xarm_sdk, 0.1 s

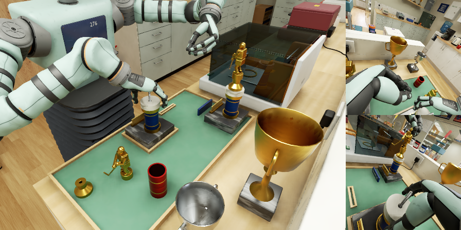R 467 -93 1004, -9 29 -95, 91 40 4, 72, tips 13 -4 105, 18 81 106, 4 82 106. L 538 13 1143, -38 -79 -48, -91 24 33, 0, tips 12 -34 104, 18 -42 105, 3 -40 105. Camera 819 -492 1351, -45 66 -60, 83 56 -1
right.set_servo_cartesian([467.1, -92.9, 1004.3, 177.6, -17.6, 114.5])
right.set_gripper_position(763)
right.move_thumb(12.6, -3.5, 104.7)
right.move_index(17.6, 81.4, 105.7)
right.move_middle(3.5, 81.5, 105.6)
left.set_servo_cartesian([538.1, 13.4, 1142.7, 145.6, -54.4, -75.3])
left.set_gripper_position(0)
left.move_thumb(12.3, -34.4, 104.0)
left.move_index(17.8, -42.1, 105.3)
left.move_middle(3.3, -40.3, 104.8)

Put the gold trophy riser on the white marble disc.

right.set_servo_cartesian([470.3, -100.4, 1006.8, 177.6, -17.6, 114.5])
right.set_gripper_position(766)
right.move_thumb(12.7, -3.4, 104.7)
right.move_middle(3.5, 81.4, 105.6)
left.set_servo_cartesian([538.1, 13.3, 1142.7, 145.6, -54.4, -75.3])
left.move_thumb(12.8, -38.0, 102.9)
left.move_index(17.5, -39.2, 104.3)
left.move_middle(3.4, -39.8, 104.5)
